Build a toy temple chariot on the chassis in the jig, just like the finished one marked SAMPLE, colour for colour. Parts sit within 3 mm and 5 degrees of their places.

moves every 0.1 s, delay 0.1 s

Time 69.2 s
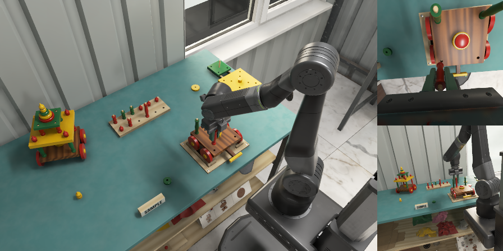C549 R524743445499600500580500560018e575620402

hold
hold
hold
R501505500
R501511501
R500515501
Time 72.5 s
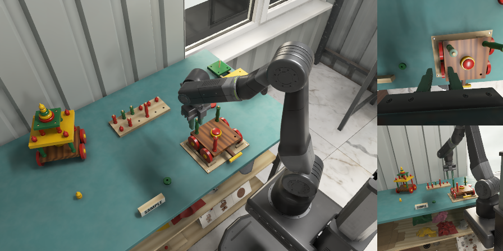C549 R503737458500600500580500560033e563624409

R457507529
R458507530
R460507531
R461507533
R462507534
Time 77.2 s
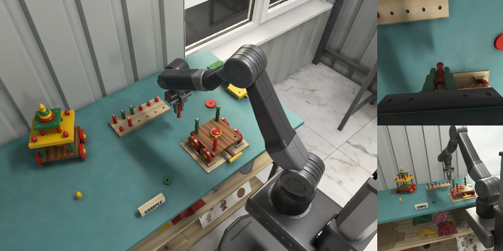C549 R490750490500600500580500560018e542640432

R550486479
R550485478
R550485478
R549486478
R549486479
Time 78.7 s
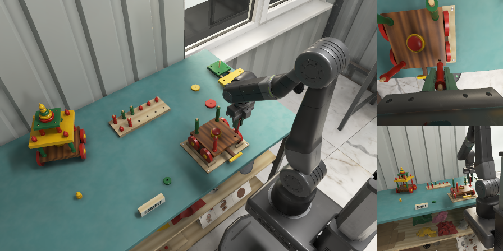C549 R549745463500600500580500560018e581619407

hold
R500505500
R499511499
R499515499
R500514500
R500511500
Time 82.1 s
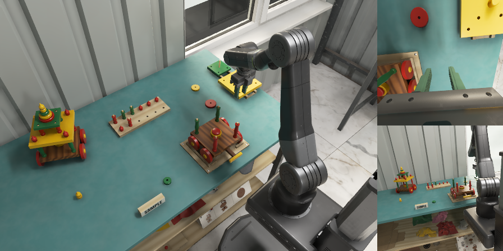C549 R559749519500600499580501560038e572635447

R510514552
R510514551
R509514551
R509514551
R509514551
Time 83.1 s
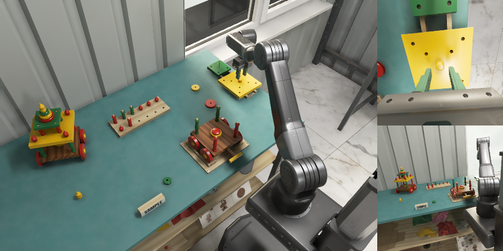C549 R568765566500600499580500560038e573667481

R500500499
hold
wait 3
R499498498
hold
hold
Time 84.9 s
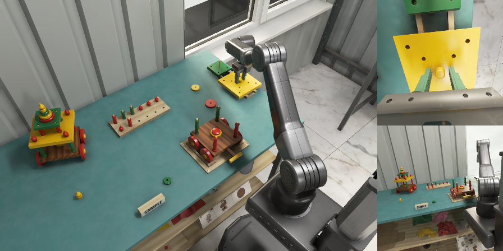C549 R568773566500600500580500560038e572671483

hold
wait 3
R500498498
R500490498
R500479499
R500462499
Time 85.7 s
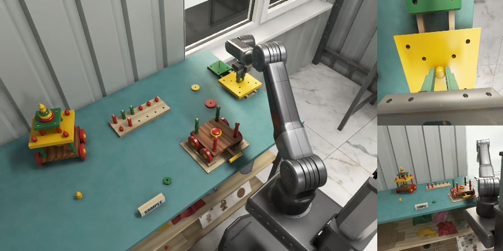C549 R568771565500600499580500561021e572671483

R499450498
R498444494
R495447487
R490455474
R486465462
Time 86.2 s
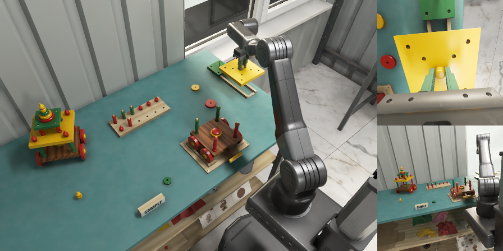C549 R567747563500600500580500561021e573659475

R483477454
R481485450
R480489449500500500500
R480490448
R481490448
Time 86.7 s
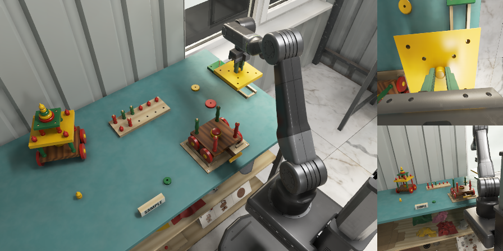C549 R557735540500600500580500561021e571640455

R481490448
R480490449
R480490449
R481490449
R481490449
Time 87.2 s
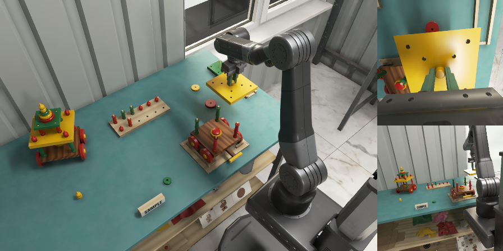C549 R546731512500600500580500561021e571628434

R481490449
R481490449
R481490449
R480491449
R481495450
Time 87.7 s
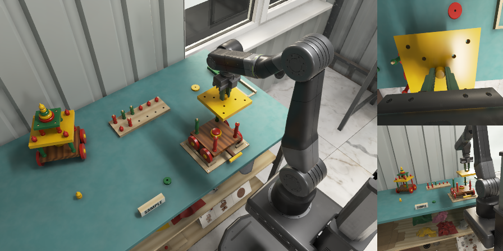C549 R535726485500600500580499560021e575621415

R483502455
R489510471
R495515488
R499511498
hold
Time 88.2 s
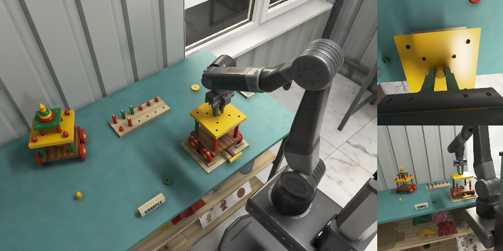C549 R528730466500600500580500561021e577620406

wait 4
R501499500
hold
hold
hold
R500504500
R500508500
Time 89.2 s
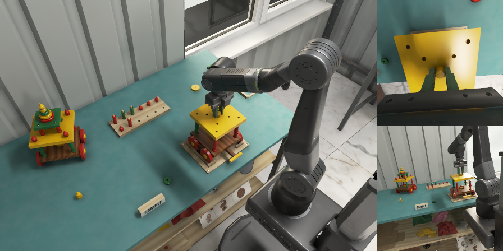C549 R528731466500600500580500561021e576620407

R501509500
R501507499
R501506499
R500506499
hold
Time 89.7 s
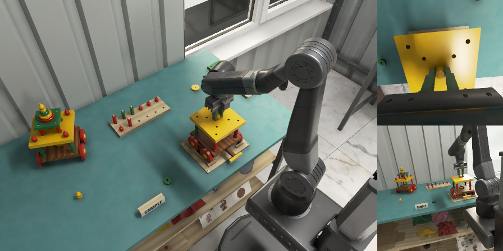C549 R528736466500600500580500561021e574621409

hold
R500499500
hold
hold
R501499499
R501500499500500500512
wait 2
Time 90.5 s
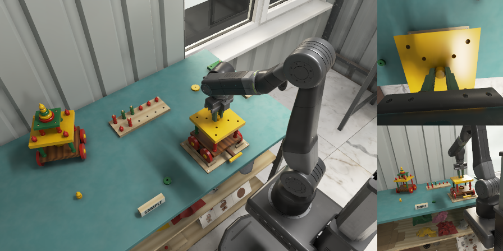C549 R528736466500600500580500561021e574621409

hold
R501499500
R501492500
R500483500
R494476506501500501500
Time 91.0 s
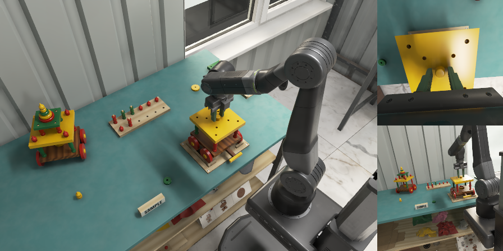C549 R528734466500600500580500561033e574621409

R486474514
R476488523501500501500
R467508531
R463521536501501501500
R462523537
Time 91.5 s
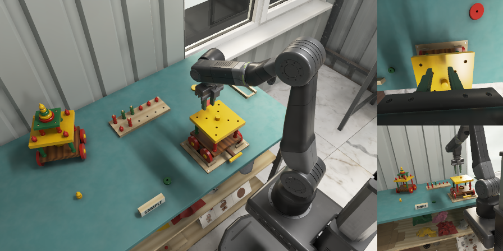C549 R516730478499600501580500560033e569623413

R463521536502500501500
R463521535
R463521535502500502500
R464521536
R464521536502500502500
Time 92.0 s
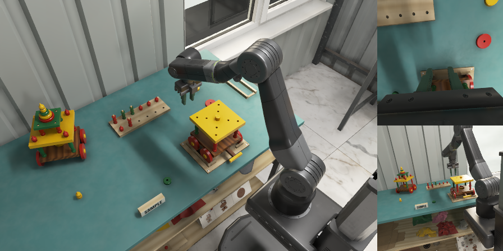C549 R495742498497600504580500560033e549636431

R463521536
R463521536502500501500
R463521536502500501500
R463521535502500502500
R463521535
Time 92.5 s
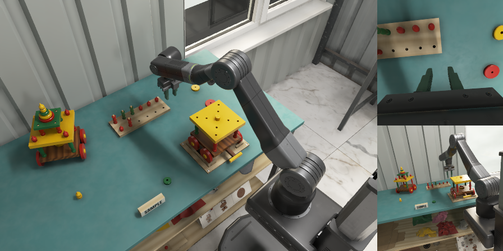C549 R475753518496600506580500560033e532656446

R463521535502500502500
R464522535
R475521525
R487520513501500501500
R496510504
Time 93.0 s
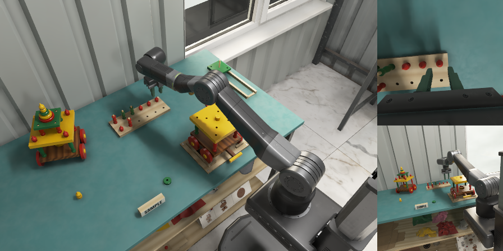C549 R458766534495600507580500560033e519686459

R500503501
R500499500
hold
R501500499
R501507499
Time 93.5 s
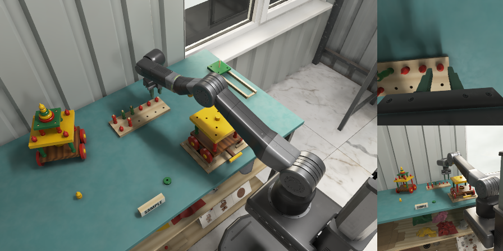C549 R458768535494599508580500560033e518690459

R501515499
R500520499
R500520499
R501513499
R501504500
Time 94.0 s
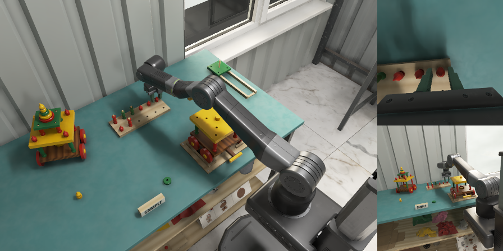C549 R458777535494600508580500560033e517693460

R501499500
R501500499500500500479
R501499499
hold
hold
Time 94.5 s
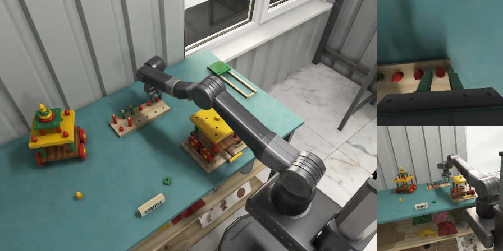C549 R458777535494600508580500560025e517694460

hold
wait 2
R501494499500500500490
R501486499
R505475497
R510466494
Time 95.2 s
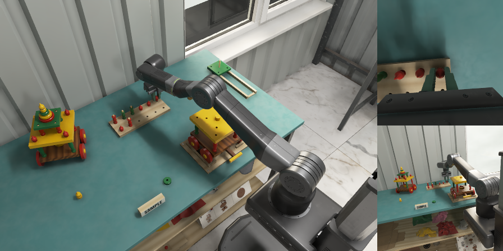C549 R458773535494600508580500560019e517693460

R521466487
R533473479
R540477474
R542477473
R541477474
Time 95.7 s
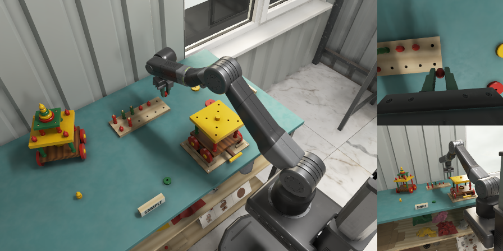C549 R472758525493599508580500560019e527667453

R541478475
R541478474
R540477474
R540477474
R541478474
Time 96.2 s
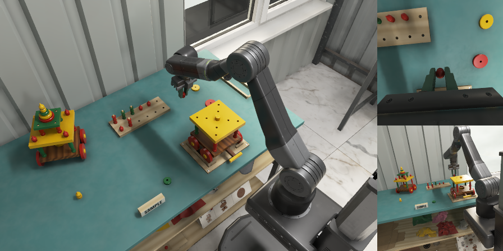C549 R494746511493599508580500560019e543644441

R541478474
R540477474
R540477474
R540478474
R540478475
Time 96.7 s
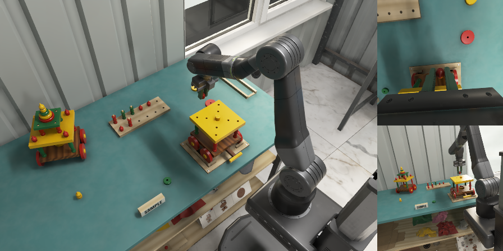C549 R516734497493599508580500560019e561629427

R538479476
R528490482
R516503489
R507507495
hold
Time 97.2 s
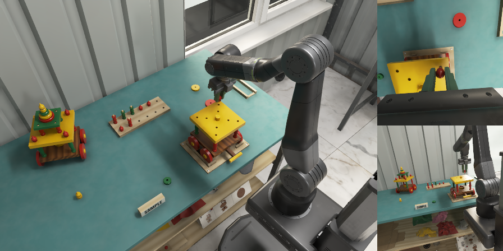C549 R531730487494599508580500560019e574622415

hold
R500505500
R499510501
R499511501
R500509500
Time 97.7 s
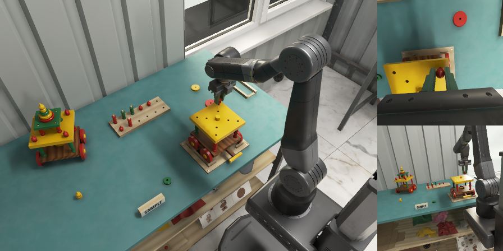C549 R530733488494600508580500560019e573622416

R501507499
R501505499
R500503499
hold
hold
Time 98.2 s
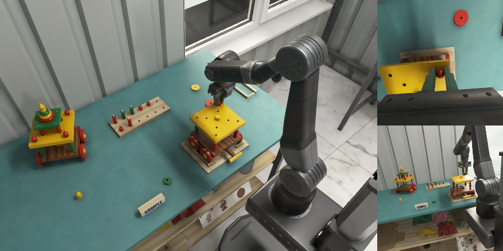C549 R530736488494600508580500560019e572623418

hold
R501499500500500500513
hold
hold
hold
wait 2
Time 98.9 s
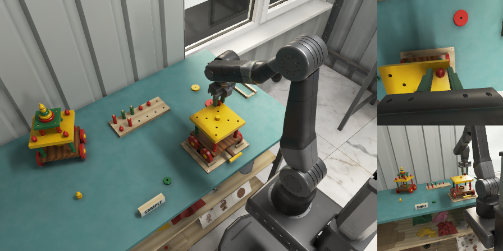C549 R530736488494600508580500560032e571623418

R500495499
R501487499
R495484503
R484487511
R473497518
